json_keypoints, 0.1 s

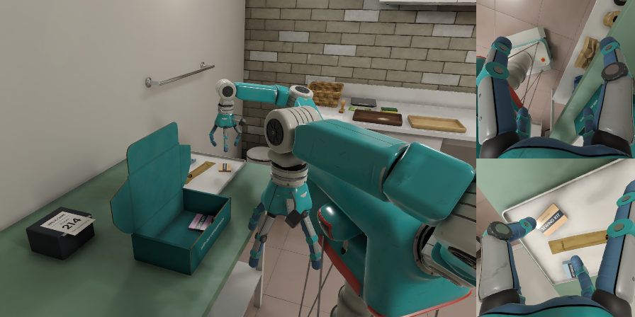R 285 -600 123, 0 0 -100, 98 -20 0, 67, tips 0 -41 123, 93 0 111, 0 40 123, -95 0 109. L 350 170 225, 1 0 -100, 87 50 1, 126, tips 0 73 123, 73 0 123, 0 -73 123, -73 0 123. Base. Camera 557 637 605, -23 -89 -40, -97 25 2
{"right": {"points": [285.5, -600.5, 242.9, 242.6, -591.9, 122.9, 328.3, -609.0, 123.0], "thumb": [0.0, -40.5, 123.4], "index": [93.0, 0.0, 111.4], "middle": [0.0, 40.3, 123.0], "ring": [-95.4, 0.0, 109.3]}, "left": {"points": [348.9, 169.7, 345.2, 413.7, 206.0, 226.0, 286.9, 133.5, 224.5], "thumb": [0.0, 72.7, 123.1], "index": [72.8, 0.0, 123.1], "middle": [0.0, -72.8, 123.1], "ring": [-72.8, 0.0, 123.1]}, "base": [0.0, 0.0, 0.000]}

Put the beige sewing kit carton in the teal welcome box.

{"right": {"points": [278.1, -619.8, 242.7, 234.7, -612.4, 122.9, 320.6, -628.5, 122.6], "thumb": [0.0, -40.6, 123.4], "index": [95.9, 0.0, 108.5], "middle": [0.0, 40.3, 123.8], "ring": [-96.7, 0.0, 108.6]}, "left": {"points": [348.9, 169.9, 345.2, 413.7, 206.2, 226.0, 286.9, 133.7, 224.5]}, "base": [-0.2, 0.0, 0.001]}
